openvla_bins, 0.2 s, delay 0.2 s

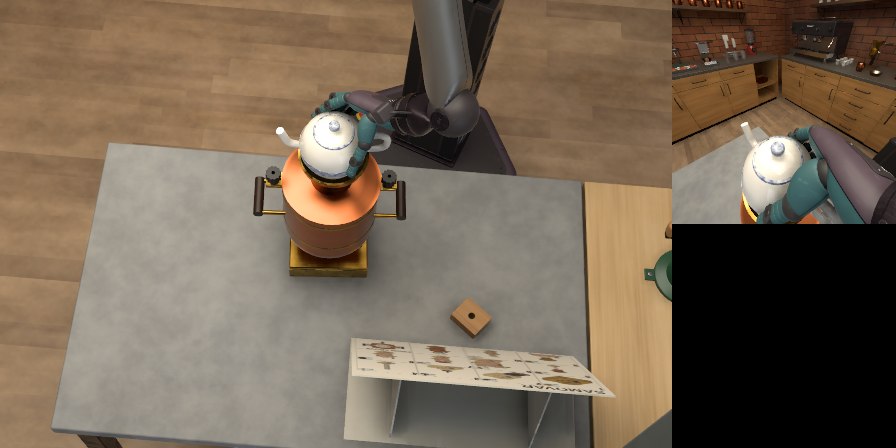R 0 -133 1618, -53 59 60, -46 -80 39, 96, tips 17 -13 123, 22 105 124, 4 104 125, -12 99 122, -28 96 106. Base. Camera 2571, 3 -43 -90

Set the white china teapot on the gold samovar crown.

129 128 128 128 128 128 232 129 115 130 129 141 128 128 137 128 127 132 128 128 128 128 128 128 128
